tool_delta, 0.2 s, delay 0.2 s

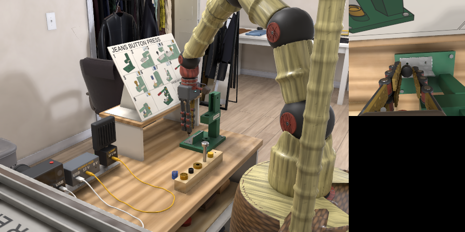R 59 576 1394, 1 100 -1, 56 0 83, 23. Base. Camera 668, 0 36 93, 100 0 0

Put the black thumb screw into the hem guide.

R499501514500500499492 B500500500
